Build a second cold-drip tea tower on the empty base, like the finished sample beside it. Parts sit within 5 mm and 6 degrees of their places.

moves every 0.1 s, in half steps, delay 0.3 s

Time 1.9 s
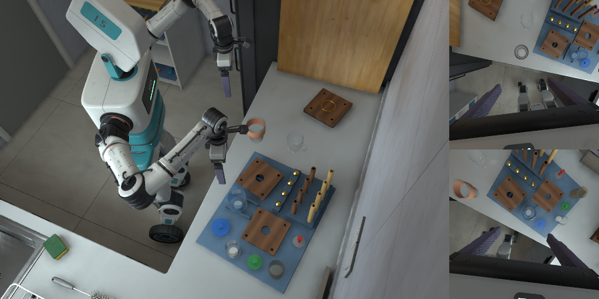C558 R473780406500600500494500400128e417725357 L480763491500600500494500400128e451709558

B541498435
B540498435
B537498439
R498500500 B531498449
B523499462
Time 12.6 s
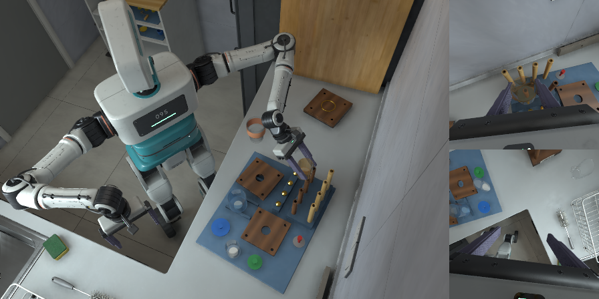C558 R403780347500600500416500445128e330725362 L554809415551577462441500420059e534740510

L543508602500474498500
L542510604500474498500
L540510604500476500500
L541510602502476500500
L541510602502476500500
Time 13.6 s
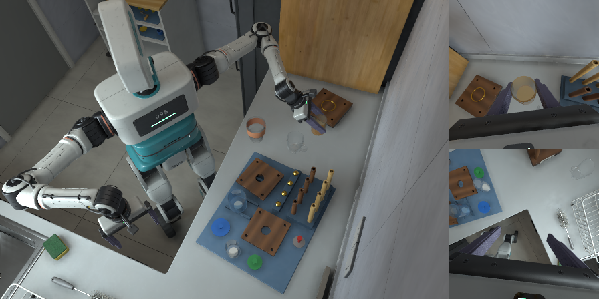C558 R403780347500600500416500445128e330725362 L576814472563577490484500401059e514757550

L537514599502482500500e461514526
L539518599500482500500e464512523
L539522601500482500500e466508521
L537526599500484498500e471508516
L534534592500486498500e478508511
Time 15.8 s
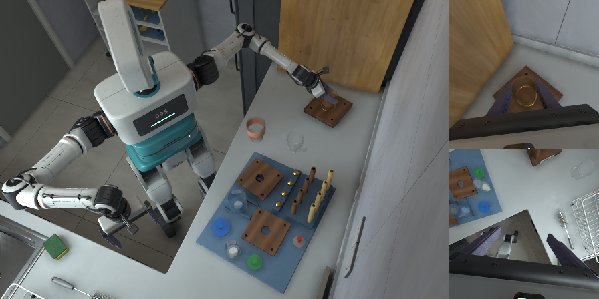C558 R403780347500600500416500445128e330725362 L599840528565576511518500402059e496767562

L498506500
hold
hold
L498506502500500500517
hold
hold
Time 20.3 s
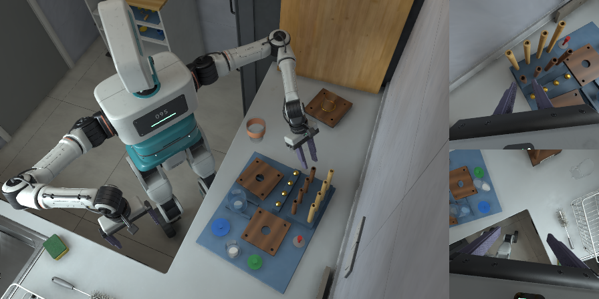C558 R403780347500600500416500445128e330725362 L556822428525591466420500440042e531748525

L517556480e508502463
L510540485e506500473
L505518493e504502488
L502506498e499500496
hold
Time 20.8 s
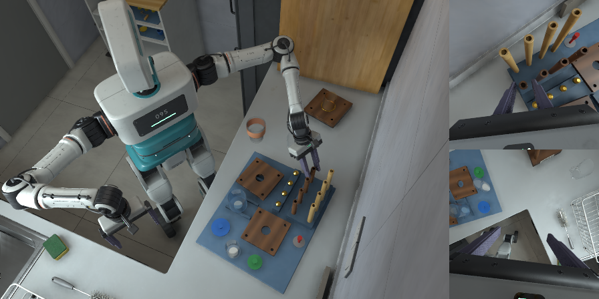C558 R403780347500600500416500445128e330725362 L561835423525591466420500440042e533749516

L500500500500502500460
L500498500500502500460
L500498500500500500460
hold
L500500500500500500473
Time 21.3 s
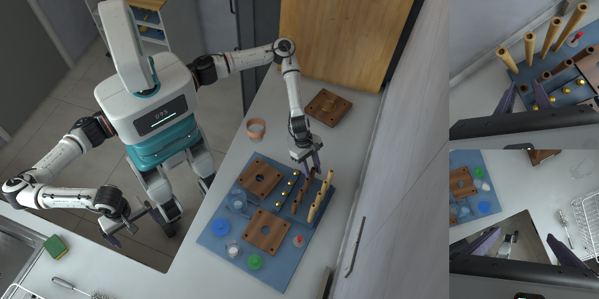C558 R403780347500600500416500445128e330725362 L561838422525591466419500441042e534749514

hold
L500498500
L500488500
L500474500
L500460500
L498452500
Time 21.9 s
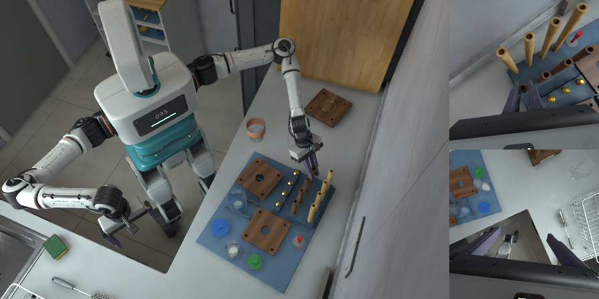C558 R403780347500600500416500445128e330725362 L561837422525591466419500441019e534749514

L500456500
L500468500
L500482500
hold
hold
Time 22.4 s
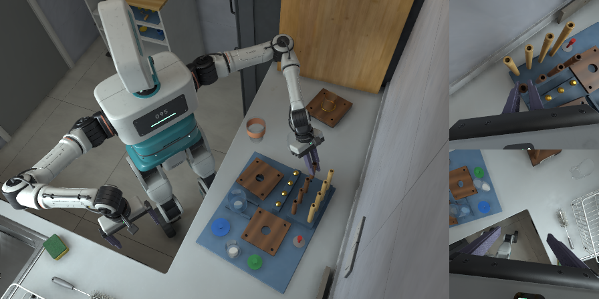C558 R403780347500600500416500445128e330725362 L561827422525591466419500441019e533747517

hold
L510500516500496500500
L519500535500492500500
L533498560500488500500
L544496582500482500500
L550496595500476500500
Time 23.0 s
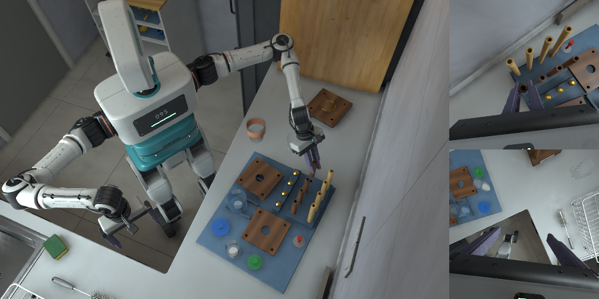C558 R403780347500600500416500445128e330725362 L562825424526591466420500440019e533747519

L553496598500474500500
L555496600500470500500
L555498602502468500500
L553498602502466500500
L553498602500464500500e472516534
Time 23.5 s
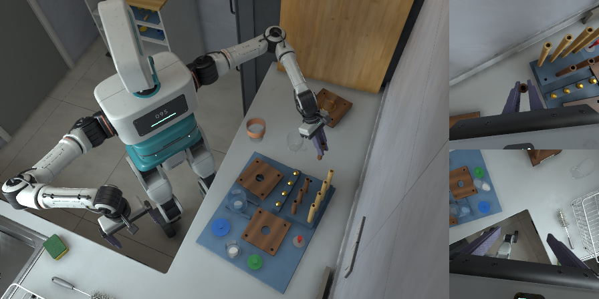C558 R403780347500600500416500445128e330725362 L574824445531590471432500427019e526750534

L555498602500462498500e475516530
L555500600500462498500e480512523
L553502602502462500500
L553502602500464500500
L553504602500464500500
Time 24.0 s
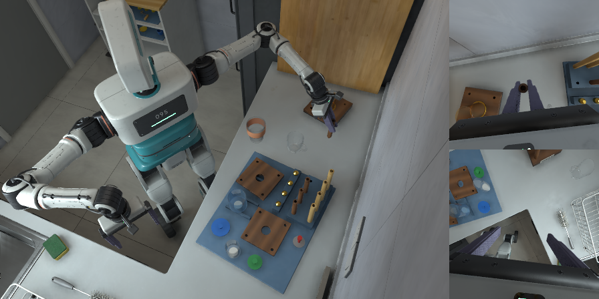C558 R403780347500600500416500445128e330725362 L589823474539591482460499408019e518754545

L553506600502466498500
L553510600502468498500e500506498
L551512599500470498500
L549518597500474498500
L546524590502478500500
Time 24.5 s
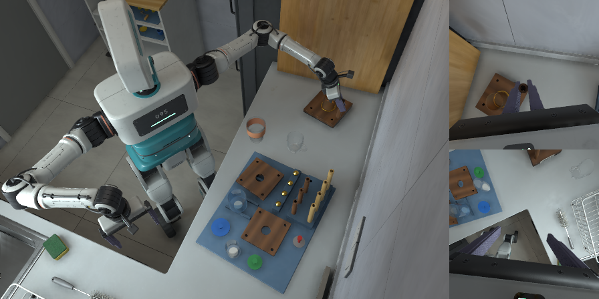C558 R403780347500600500416500445128e330725362 L603824502542591497493500400019e515754549

L538526565502484500500
L526526541500490498500
L513518520
L503508507
hold
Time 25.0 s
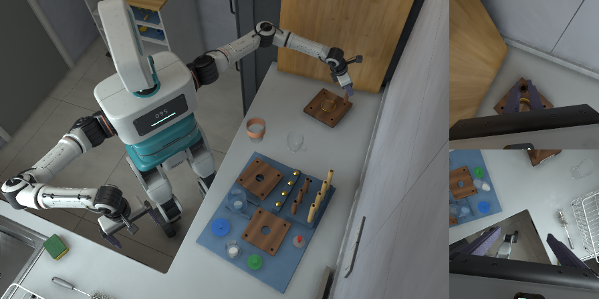C558 R403780347500600500416500445128e330725362 L616830526541591506516500401019e518753545

hold
L500500500
hold
hold
hold
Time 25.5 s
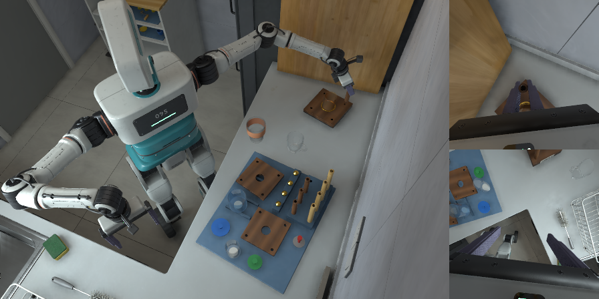C558 R403780347500600500416500445128e330725362 L617832529542591507518500402019e519753544

L498508500502498502500
L498518500
L500522500
L500524500
L500522500
L500520500
L500512500
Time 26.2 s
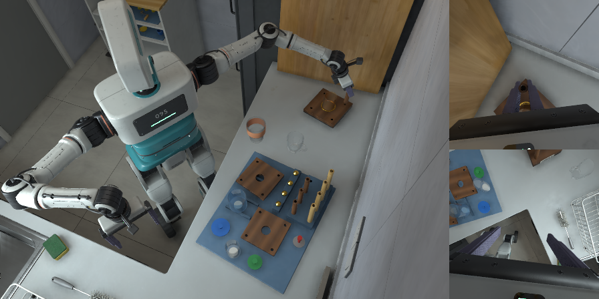C558 R403780347500600500416500445128e330725362 L617836529541591508518501402019e520753543

hold
L498502500
hold
L500502500500502502517
hold
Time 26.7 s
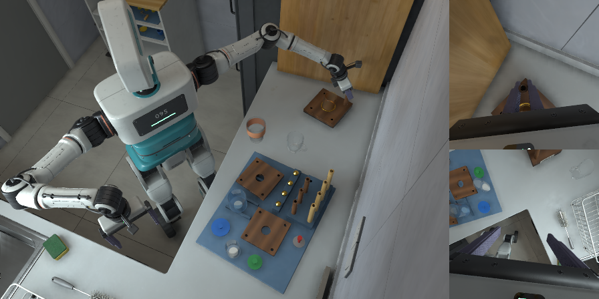C558 R403780347500600500416500445128e330725362 L617840529541591508518500402019e521752541

L500502500500500500500
hold
hold
hold
L498496500
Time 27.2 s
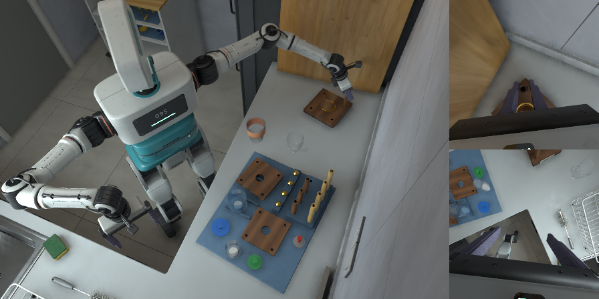C558 R403780347500600500416500445128e330725362 L617840528541591508518500402036e521752541

L492484499
L484468497
L476446496
L469430491500500500506
L463430480500504500500e470510534
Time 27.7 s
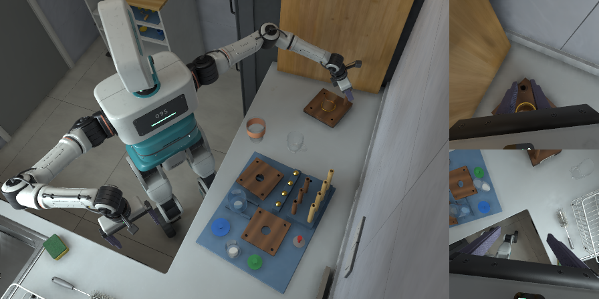C558 R403780347500600500416500445128e330725362 L616839528541591508518500402036e520753543

L459440465500508502500e474510526
L455456442500514500500e481506519
L448470419500518500500e488506510
L446482408500522502500
L448488405500526500500
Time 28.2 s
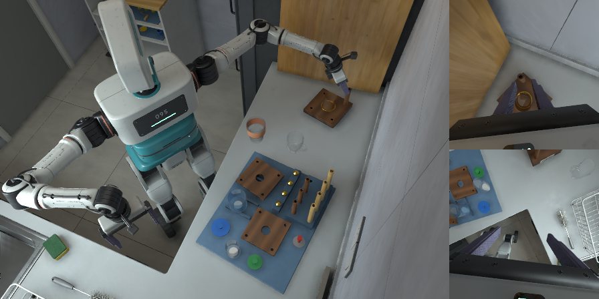C558 R403780347500600500416500445128e330725362 L608822524541591506515500401042e512755552

L446496406500528500500
L446494404500530502500
L446496404500530502500e509502491
L447496402498532500500e514502486
L446494404498532500500e517494484
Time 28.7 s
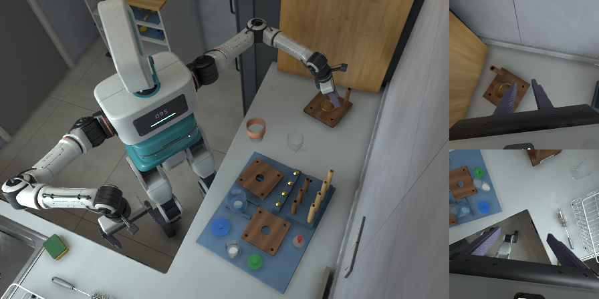C558 R403780347500600500416500445128e330725362 L593816500543590498493501400042e510755553

L446496404500534502500e522492479
L446496404500534502500e527494470
L446496404500532502500
L444496406500532502500
L444496406498530500500
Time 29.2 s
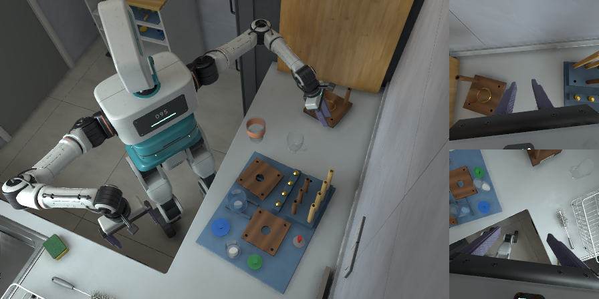C558 R403780347500600500416500445128e330725362 L578815473540590485464501407042e515754549

L446498406498530500500
L446500404500528502500
L446502404500526502500
L448506407500524500500
L454514410500522500500
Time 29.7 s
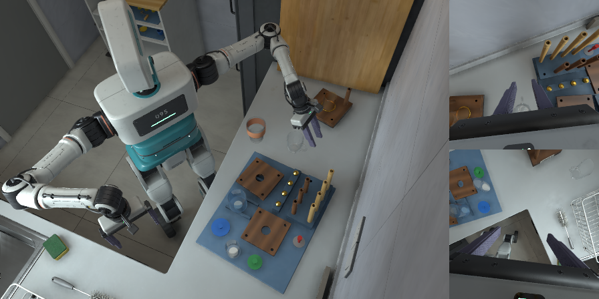C558 R403780347500600500416500445128e330725362 L563814447534590474438501422042e524750538

L463522415498520500500e523488429
L478528436498514500500
L492528460500508500500
L497522481500504502500
L501508492
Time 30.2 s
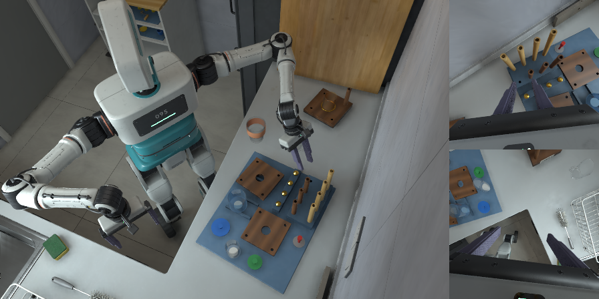C558 R403780347500600500416500445128e330725362 L550817422527591468422501437042e533747518

hold
hold
hold
hold
hold
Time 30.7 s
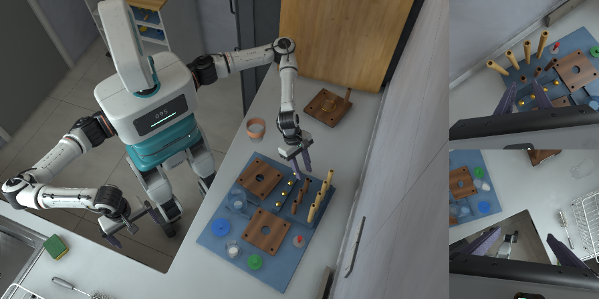C558 R403780347500600500416500445128e330725362 L549821416525591467420500440042e534747513

L505516495
L510534487
L515554480500502500500
L518564477
L515556480
L512540486
L507520493
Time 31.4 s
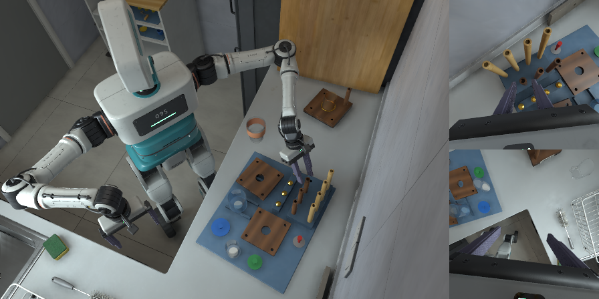C558 R403780347500600500416500445128e330725362 L551828414525591466420500441042e535749509

hold
hold
L500498500500500498460
L500500500500500498460
L500500500500500500460
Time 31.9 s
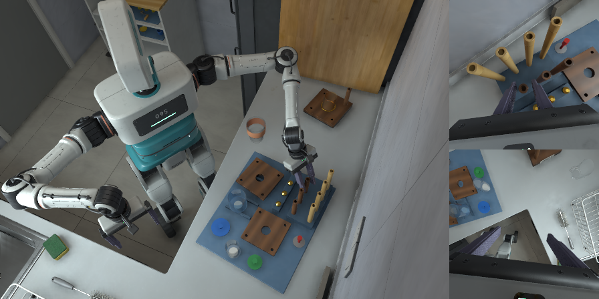C558 R403780347500600500416500445128e330725362 L554838410525591466419500441042e535751504

L500500500500500500464
hold
hold
L498498500
L500488500
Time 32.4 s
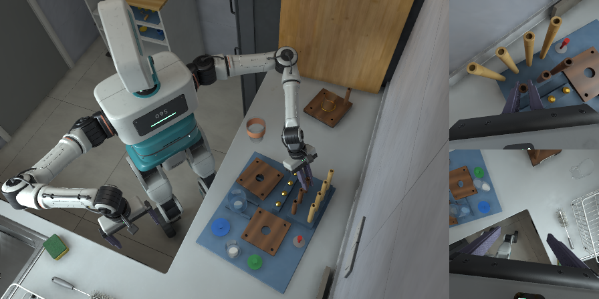C558 R403780347500600500416500445128e330725362 L554838410525591466419501441019e535751504

L500474500
Re500502500 L500460500e498482510
L500450500e499480508
L500454500e499486508
L500468502e499492508
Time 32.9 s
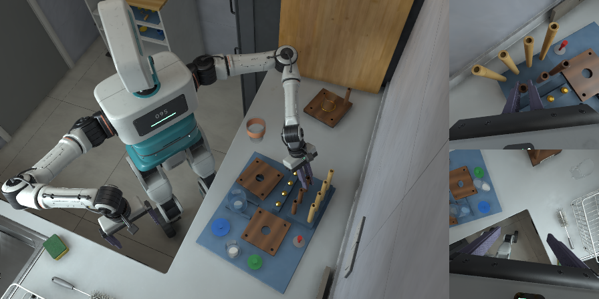C558 R403780347500600500416500445128e330725362 L554834410526591466419501441019e535751505

L500484500e500496502
Le500496502
hold
hold
L508500515500498500500
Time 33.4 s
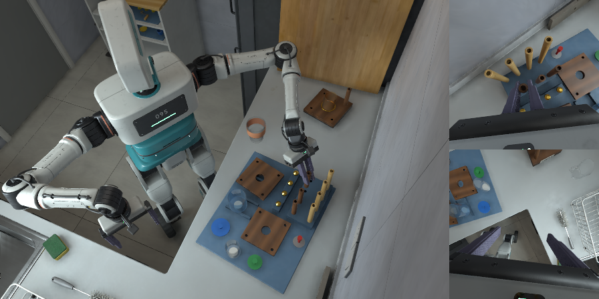C558 R403780347500600500416500445128e330725362 L554825410525591466419501441019e535747507

L515500535500494500500
L523498560500490502500
L530496580500484500500
L536498593500480500500
L537498599500476500500
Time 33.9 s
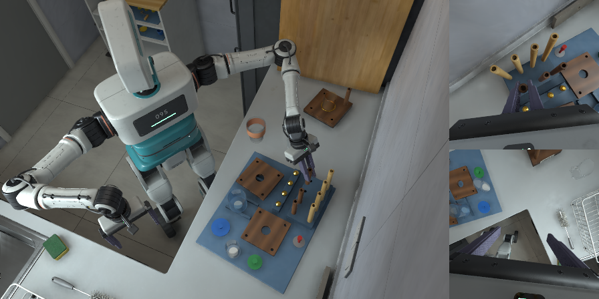C558 R403780347500600500416500445128e330725362 L556825416526591467421501438019e535747510

L537498601500474500500
L534498603502474500500
L532498604502472500500
L530498604500470500500
L528498606500468500500
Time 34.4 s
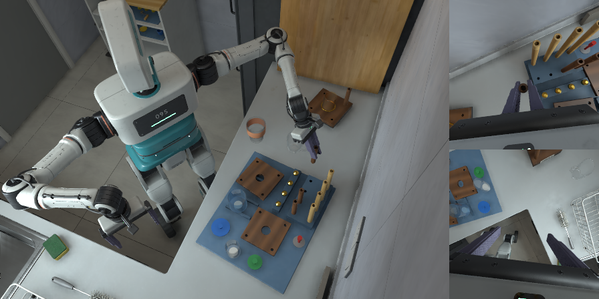C558 R403780347500600500416500445128e330725362 L566824442533591473436500423019e528750531

L524498605500468500500e453514555
L522496605502468500500e453516551
L520496606502468500500e452514547
L517496608502468500500
L513496607500468500500
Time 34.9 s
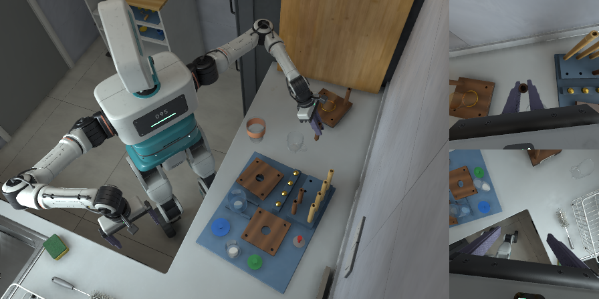C558 R403780347500600500416500445128e330725362 L573823471539591483461500408019e516753548

L511498609500468500500
L511498607502468500500e452508533
L511498607502470500500e455510527
L511496607500472500500e455506525
L516498606500472498500e465502519
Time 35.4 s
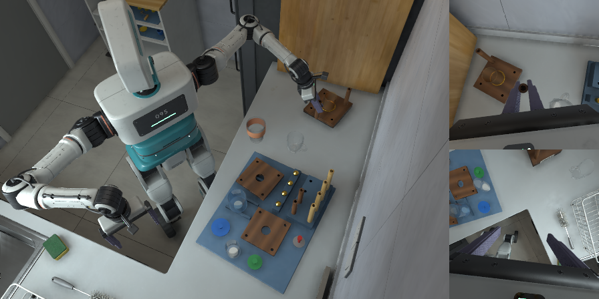C558 R403780347500600500416500445128e330725362 L577822501542591496490500400019e502755560

L522502605502474498500e474506512
L535506601502476500500e489504504
L546512594500478500500e502502498
L554524579500482500500e522502489
L556532566502486498500e533504483
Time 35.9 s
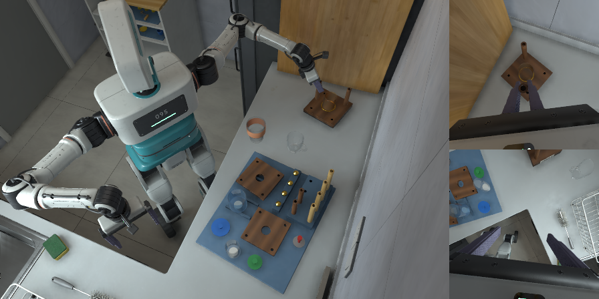C558 R403780347500600500416500445128e330725362 L582822530542591507516500401019e491757566

L544538543502490498500
L527536521500492498500
L511524506
L504510501
hold
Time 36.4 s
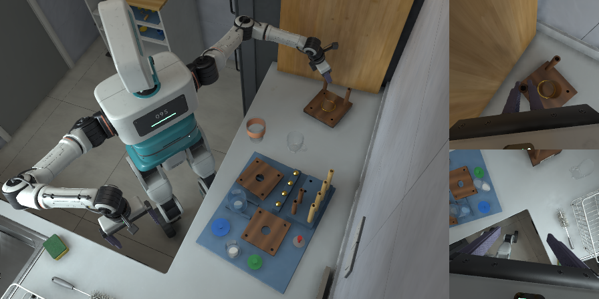C558 R403780347500600500416500445128e330725362 L595830548540591513530500405019e497758563

hold
hold
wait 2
L498508498
L496518497500500502500
L496524497
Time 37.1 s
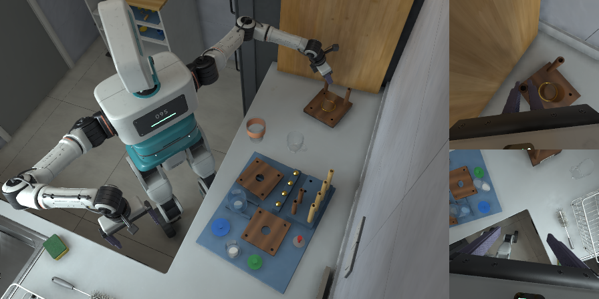C558 R403780347500600500416500445128e330725362 L596833548540591513531500405019e498758562

L500522498
L500522500e505506497
L498522500e500510498
L500514500
hold
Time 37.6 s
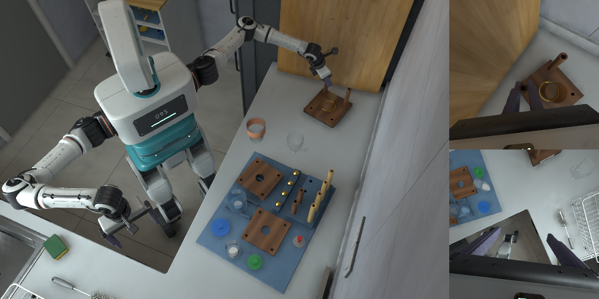C558 R403780347500600500416500445128e330725362 L595837548540591513531500405019e499758562

hold
hold
L500500500500500500517
hold
hold
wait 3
